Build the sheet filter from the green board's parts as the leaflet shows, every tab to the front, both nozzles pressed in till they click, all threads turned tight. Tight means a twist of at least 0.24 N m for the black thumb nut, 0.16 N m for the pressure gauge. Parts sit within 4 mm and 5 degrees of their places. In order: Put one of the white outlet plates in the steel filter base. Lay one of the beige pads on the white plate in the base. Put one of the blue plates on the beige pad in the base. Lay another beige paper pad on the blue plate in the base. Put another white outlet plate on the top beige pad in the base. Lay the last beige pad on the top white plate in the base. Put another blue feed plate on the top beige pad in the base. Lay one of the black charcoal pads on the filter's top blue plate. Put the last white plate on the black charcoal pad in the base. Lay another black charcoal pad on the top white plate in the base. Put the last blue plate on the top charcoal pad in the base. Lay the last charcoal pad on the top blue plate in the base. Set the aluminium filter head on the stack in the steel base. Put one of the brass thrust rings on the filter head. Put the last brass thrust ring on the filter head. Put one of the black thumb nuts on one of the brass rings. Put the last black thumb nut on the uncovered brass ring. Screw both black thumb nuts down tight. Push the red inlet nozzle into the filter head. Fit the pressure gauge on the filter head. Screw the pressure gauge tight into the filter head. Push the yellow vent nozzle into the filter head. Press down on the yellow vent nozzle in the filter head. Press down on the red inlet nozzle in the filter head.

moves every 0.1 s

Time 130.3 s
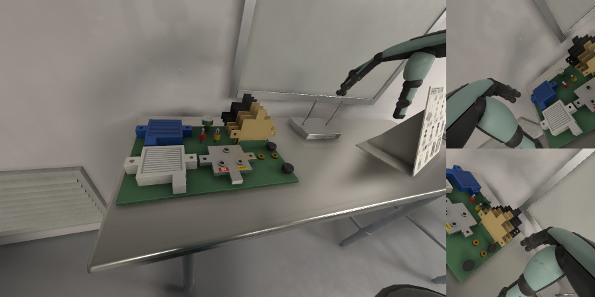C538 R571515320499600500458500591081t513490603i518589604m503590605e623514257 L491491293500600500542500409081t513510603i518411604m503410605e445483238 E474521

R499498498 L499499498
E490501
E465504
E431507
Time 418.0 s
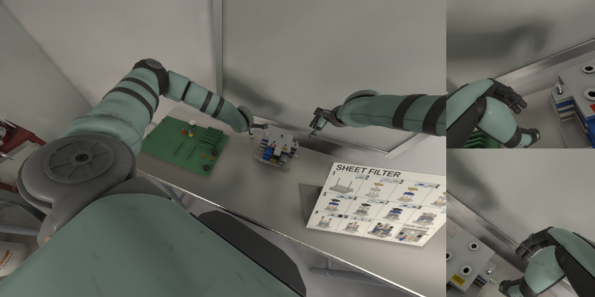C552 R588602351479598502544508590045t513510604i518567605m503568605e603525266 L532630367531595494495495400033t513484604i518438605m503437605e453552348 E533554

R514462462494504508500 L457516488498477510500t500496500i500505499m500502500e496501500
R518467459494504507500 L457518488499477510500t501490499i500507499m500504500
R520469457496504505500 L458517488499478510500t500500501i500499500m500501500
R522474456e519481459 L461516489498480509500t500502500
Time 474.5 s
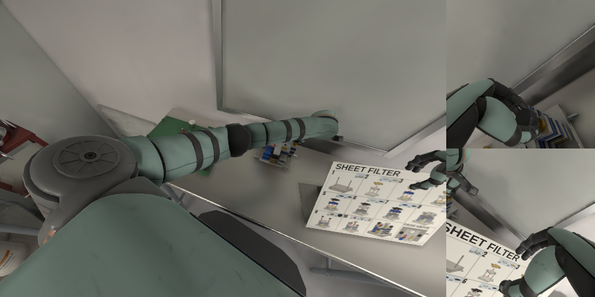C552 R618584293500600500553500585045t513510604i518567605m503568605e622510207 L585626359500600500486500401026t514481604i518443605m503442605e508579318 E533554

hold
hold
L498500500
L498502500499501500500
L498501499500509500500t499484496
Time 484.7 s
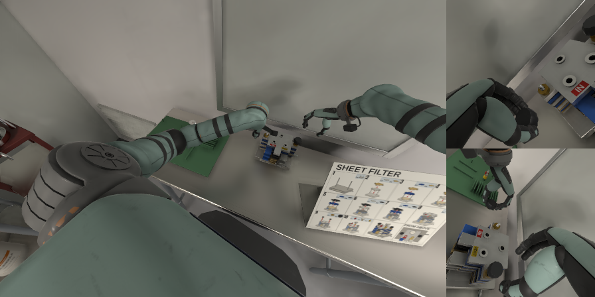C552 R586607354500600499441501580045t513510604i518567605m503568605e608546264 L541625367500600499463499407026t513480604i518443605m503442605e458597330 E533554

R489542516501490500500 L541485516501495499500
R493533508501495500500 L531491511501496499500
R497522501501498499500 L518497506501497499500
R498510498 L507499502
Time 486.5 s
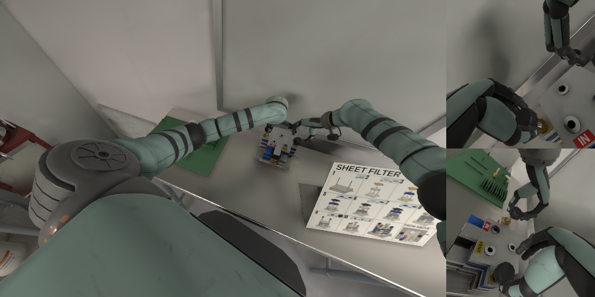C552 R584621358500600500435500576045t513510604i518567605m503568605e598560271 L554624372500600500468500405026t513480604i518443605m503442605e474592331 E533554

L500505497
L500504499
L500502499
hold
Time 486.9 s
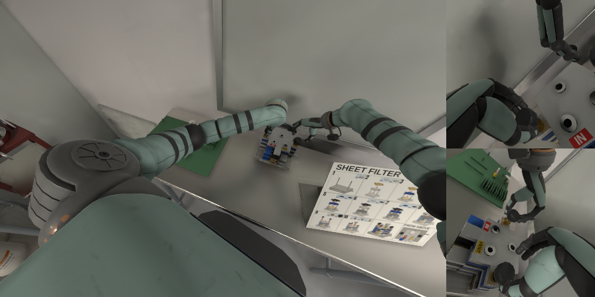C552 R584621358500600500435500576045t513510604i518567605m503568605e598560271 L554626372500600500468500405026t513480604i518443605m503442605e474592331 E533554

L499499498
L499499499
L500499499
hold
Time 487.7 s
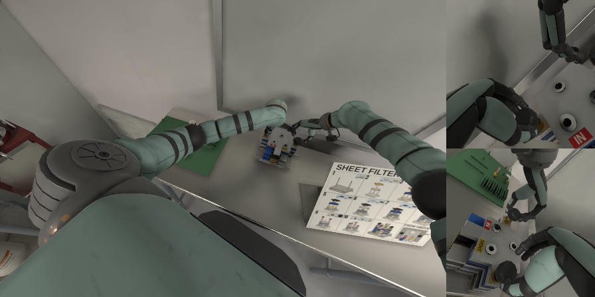C552 R584623358500600500435500576041t513513604i518566605m503567605e597561271 L554627372500600500468500405025t513480604i518443605m503442605e474592331 E533554

R500513500t500499500i500501500 L499501498
R499510500 L499501498
R499505499t499502500i500498500m500497500
R500502497t500505500i500495500m500495500 L499499498500500499500
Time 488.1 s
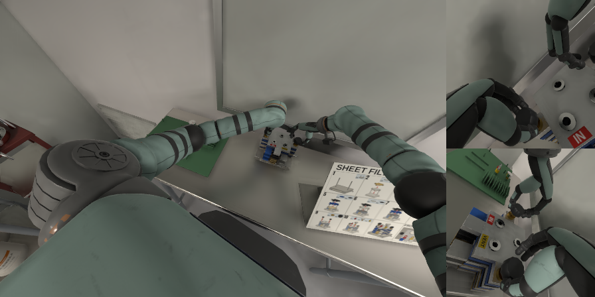C552 R584628359500600500435500576039t513514604i518565605m503565605e593565273 L554628371500600500468500405025t513480604i518443605m503441605e474593330 E533554

R500499497500501500500m500495500
Rt500500501i500496500m500495500 L500498498
Rt500498500i500496500m500495500
Ri500496500m500495500
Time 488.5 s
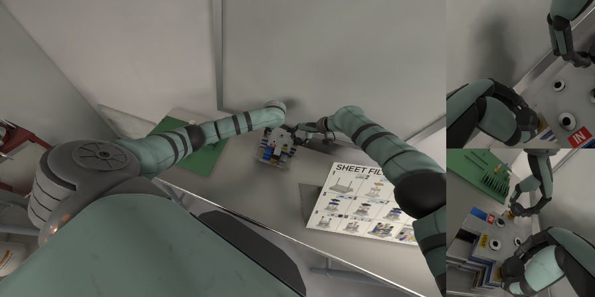C552 R584628359500600500435500576032t513514605i518559605m503559605e593565273 L554628371500600500468500405025t513480604i519442605m503441605e473593330 E533554

Rt500499500i500496500m500495500
Ri500496500m500495500
Ri500496500m500495500
Ri500496500m500500499
Rt500508499i499498499m500498499
Rt501514498i499494498m500496498
Rt501517497i499492497m501494498
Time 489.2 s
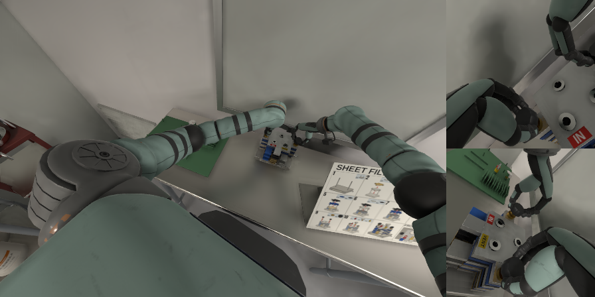C552 R584628359500600500435500576027t513516604i518556605m503555605e593565273 L554628371500600500468500405025t513480604i519442605m503441605e474593330 E533554

R500498496t501512498i500493498m501495498
R500498496t500512498i500492498m501493498 L500498497
Rt500512498i500491498m500493498
Rt500514497i499490498m500492498
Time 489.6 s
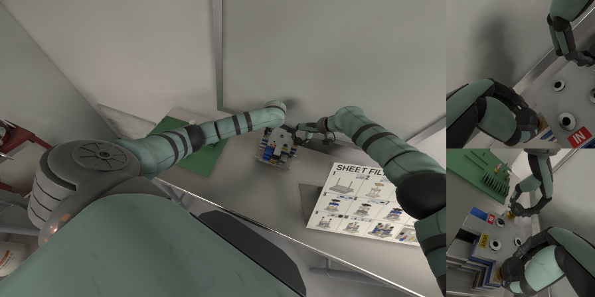C553 R584628358500600500435500576026t513517604i518555605m503555605e594565272 L554628371500600500468500405025t513480604i519442605m503441605e474593330 E533554

Rt501516496i499489497m500492497
Rt501517496
hold
R500498496500507499500e507493497 L500498497500507500500
R501498496500518499500e518485491 L499498497500519500500
R501498496500528500500e518477493 L499497497500530500500
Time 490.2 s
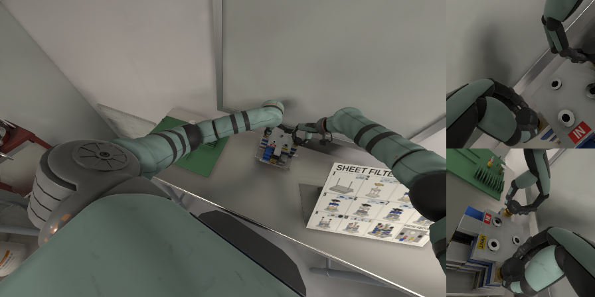C553 R584628358501600500446501584026t512517604i518555605m503555605e598561270 L554628371500600500456500410025t514480604i518442605m503441605e471592331 E533554

R500498496500537500500 L499498497500538501500i499512497m500507498
R499499496500541499500 L499498498500542500500
R498500496500540500500 L499497498500542499500
R499500496500539500500e437456530 L498497498500541500500
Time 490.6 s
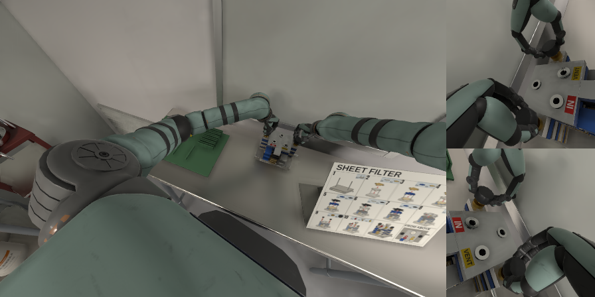C553 R584628359500600500500500600026t511518604i517556605m503557606e592541275 L553627371500600500413500451025t514480604i518442605m502441605e463587336 E533554

R501498496500540499500i500488496m501489496e440475524 L499498498500542500500
R501498496500541498500e464496512 L499498499500543500500
R500498496501540498500e485510506 L500497498500540500500
R500498496501535499500e497516502 L500497498500535500500
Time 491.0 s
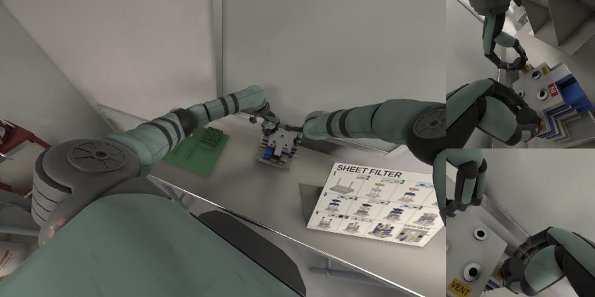C553 R585628358500600500557500582026t512518604i519556605m504556606e576535282 L553628371500600501401500512025t515480604i518442606m502442605e468583338 E533554

R499498496500525500500t501509498i499493498m500494498e502519502 L500498498500526500500t499491498i499507498m501504499
R499498497500513500500t500501500i500499500m500499500e502515502 L500497498500514500500t500499500i500501500m500499500
R498498497500499499500t499499500i500501500m500501500e508508498 L500497497500499501500t499500500i500499500
R498498496500483500500t499499500i500502500m500502500e524504492 L500498498500482501500t499500500i500498500m500497500
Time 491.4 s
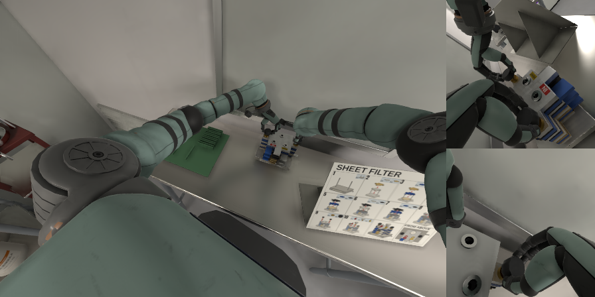C553 R585628358500600500572500569028t512516604i519557605m504558606e577539282 L553627371500600500406500533028t515482605i518442606m503441605e473581338 E533554

R499499497500469500500t500498500i500502500m500502500 L499498498500468500500t500501500i500497500m500497500
R499499497500459500500t500497500i500501500m500502500 L500498497500458500500t500502500i500497500m500497500
R499499497499456501500t500496500i500506500m500507500e537514483 L501499497500455500500t500505500i500494500m500495500e483508498
R499498497499458501500t500498500i499506499m500507499 L501499498500458499500t499504500i500496500
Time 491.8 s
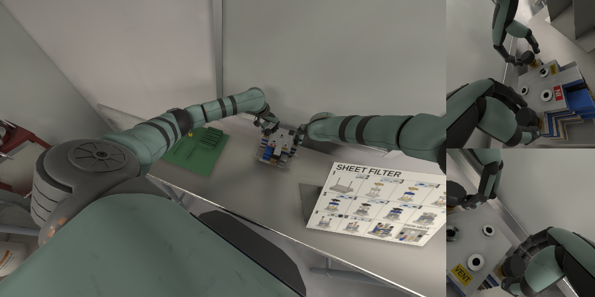C552 R584628358501600499525501597035t512514604i519562606m504562606e592541276 L553628371499600500403499476034t515484605i518437606m503437605e463584338 E533554

R499498498500461501500e531535480 L501498499500460499500t498503500
R499498499501461502500t501500500i499502500m500501499e526554478 L501498499500460500500m501499500
R502497499501459502500i500500501e510559484 L501499499500458500500
R504498497501461501500t501506500i500496500m500495500 L501499498501459500500t499494500i499506500m501505500
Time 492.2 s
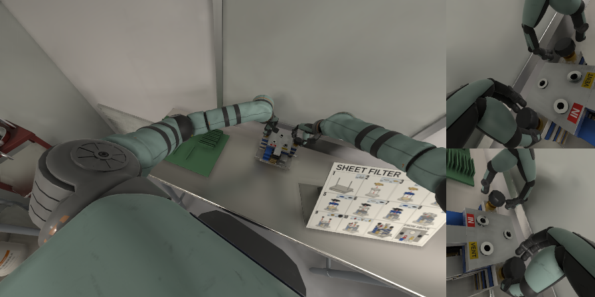C552 R584627359501600499466501594040t512513604i518566605m504566605e601560269 L554627371501600499435500424039t513487605i518435606m503435605e466588336 E533554

R502500497501466501500t500505500i500495500 L500499498501464501500m500505500
R498499498500476501500t500505500i500494500m500496500 L499498499500475501500i500506500m500505500
R497499498500489501500t500504500i500495500m500496500 L498498499500489501500t500495500i500507500m500505500
Rt500504500i500501500m500496500 L498499499t500496500i500507500m500499500
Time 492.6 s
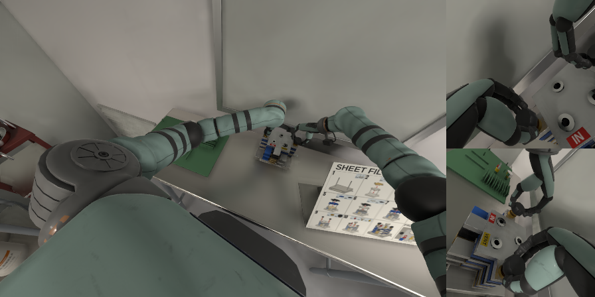C552 R585628358500600500435500576030t513518604i518561606m504561605e593567272 L554627371501600500468500405028t512481605i518441606m504439605e472591332 E533554

Rt500499500i500502500m500496500 Lt500498499i500504499m500501499
R499498497500507499500t500502500i500497500m499500500 L499499498500508501500t501491498i500507498m500503499
R499498498500519499500t501509498i500492499m500498499 L499499498500519501500t501485495i499511496m500506498
R499498498500529499500t501514497i499489498m500496499 L498499498500529500500t501483495i499513496
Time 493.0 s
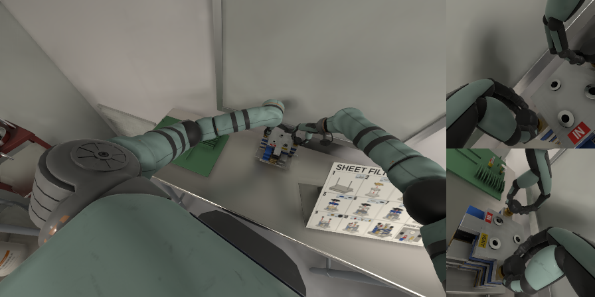C552 R585628358501600500446501584028t513519604i518560606m503560605e598566269 L554627371500600500455500410026t513480604i518442606m503440605e470590333 E533554

R499498498501535500500t501514496i499490497m500495498 L498499498500537500500t501483495i499513496m500506498
R499498498501539500500t502515496i499489497e505465504 L498499499500541500500m500506499
R499498499500540500500t502515496i499488497m500495498 L498498499499542500500
R500498499500540500500 L498498500499542500500
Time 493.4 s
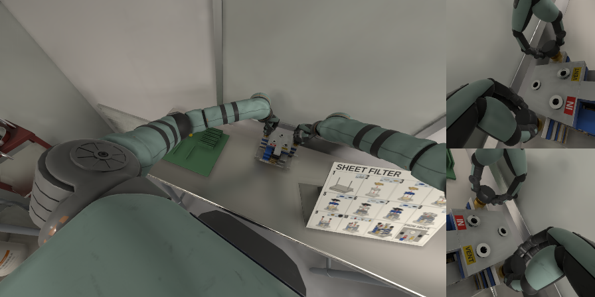C552 R584628358501600499499501600026t512521604i518559605m503559605e601552270 L554627371499600500413500451025t513479604i518443605m503440605e463585338 E533554

R500497499501543500500 L498499500500545500500
R500497499501547500500 L499499500500548500500
R500498499501543499500 L499498500499544499500t499483495
R500497499500534499500t501513497i499489497m501496499e473504515 L499498500499536499500t498485496i500512497m501504499
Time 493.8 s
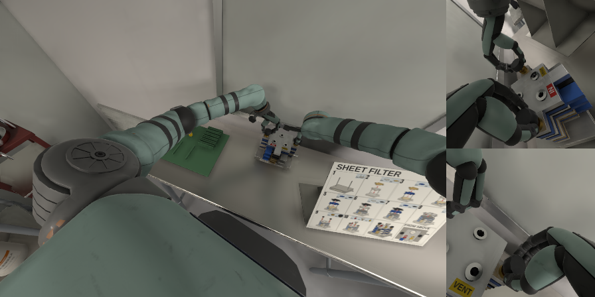C552 R585628359500600500559500580026t513521604i518559605m503559605e592549276 L553627371500600500401500516025t515479604i518443605m503441605e469581339 E533554

R500497499500522500500t500506499i500495499m500498500 L500498499500523500500t499493499i500505499m500502500
R500498499500509500500t499500500i500501500m500501500 L501498499500509500500t500501500i499500500m500499500
R500498498500494499500t500499500 L501498499500493500500i499499500
R500498498500479499500t501499500i500502500m500502500 L500498499500478500500t500501500i500498500m500498500
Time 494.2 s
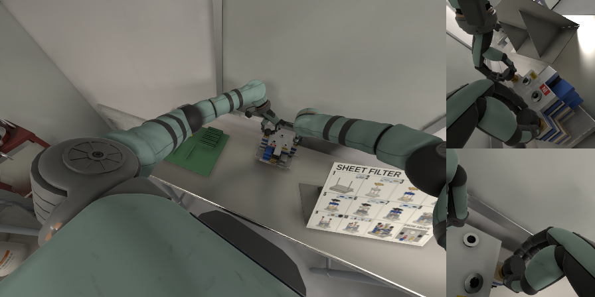C552 R584628359500600500571500571029t512519604i518560605m503560605e588550278 L553627371500600500405500530028t515482604i518441606m503440605e473580339 E533554

R500498498500466500500t501498500i500503500m500503500e522497489 L500499498500465500500t499501500i500498500m500497500
R500499497499457501500t500497500i500504500m500504500 L501499498500456500500t500503500i500496500m500496500
R500499497499456501500t499497500i500504500 L501498498500455500500t499505500i500494500m500496500
R501498497500458501500 L501498497500458499500t499504500
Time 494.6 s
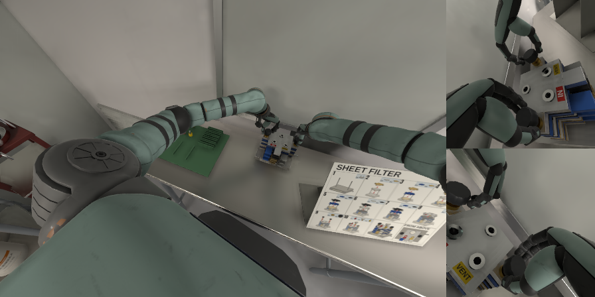C552 R584628358501600499520501598035t513516604i518564605m503564605e598550272 L553628371499600500404499471035t515484604i518437606m503436605e463582340 E533554

R501498498501460501500t500498500 L501499498500459499500t498502500i500498500e504511494
R500498499501459501500m500501500e507542487 L501498499500458500500
R500498498500458501500t500503500i500497500m501498500 L500498499501457500500t499497500i500503500m500502500
R502499497500463502500t500505500i500495500m501495500 L500499499501461500500t500494500i500506500m500505500
